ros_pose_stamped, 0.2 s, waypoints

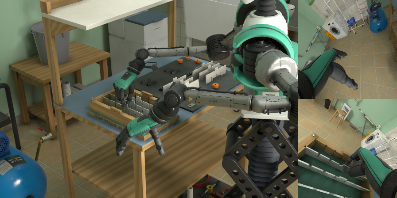R 555 -144 886, 4 4 -100, 56 83 5, 0, tips 15 37 125, 16 57 126, 7 45 65, -10 42 57, -22 41 52. L 336 449 1069, 0 0 -100, -100 0 0, 96, tips 15 12 123, 21 -106 124, 4 -106 125, -13 -107 122, -28 -104 102. Base. Camera 46 1548 1833, 21 -86 -47, -98 -22 -3
right_pose: {position: {x: 0.5546, y: -0.1443, z: 0.8856}, orientation: {x: 0.294, y: 0.955, z: 0.024, w: 0.014}}
right_gripper: {position: 0.0000}
right_thumb: {thumb_x: 0.0149, thumb_y: 0.0370, thumb_z: 0.1247}
right_index: {index_x: 0.0159, index_y: 0.0565, index_z: 0.1257}
right_middle: {middle_x: 0.0065, middle_y: 0.0446, middle_z: 0.0646}
right_ring: {ring_x: -0.0105, ring_y: 0.0424, ring_z: 0.0570}
right_little: {little_x: -0.0218, little_y: 0.0412, little_z: 0.0518}
left_pose: {position: {x: 0.3362, y: 0.4492, z: 1.0690}, orientation: {x: -0.707, y: 0.707, z: -0.002, w: 0.001}}
left_gripper: {position: 0.0960}
left_thumb: {thumb_x: 0.0151, thumb_y: 0.0120, thumb_z: 0.1231}
left_index: {index_x: 0.0211, index_y: -0.1057, index_z: 0.1242}
left_middle: {middle_x: 0.0040, middle_y: -0.1062, middle_z: 0.1253}
left_ring: {ring_x: -0.0125, ring_y: -0.1069, ring_z: 0.1215}
left_little: {little_x: -0.0281, little_y: -0.1044, little_z: 0.1022}
base: {forward: 0.0000, left: 0.0000, turn_left: 0.000}

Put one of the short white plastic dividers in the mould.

right_pose: {position: {x: 0.5546, y: -0.1442, z: 0.8858}, orientation: {x: 0.294, y: 0.955, z: 0.024, w: 0.014}}
right_gripper: {position: 0.0065}
right_thumb: {thumb_x: 0.0150, thumb_y: 0.0322, thumb_z: 0.1247}
right_index: {index_x: 0.0151, index_y: 0.0608, index_z: 0.1257}
right_middle: {middle_x: 0.0066, middle_y: 0.0455, middle_z: 0.0682}
right_ring: {ring_x: -0.0099, ring_y: 0.0397, ring_z: 0.0606}
right_little: {little_x: -0.0209, little_y: 0.0387, little_z: 0.0548}
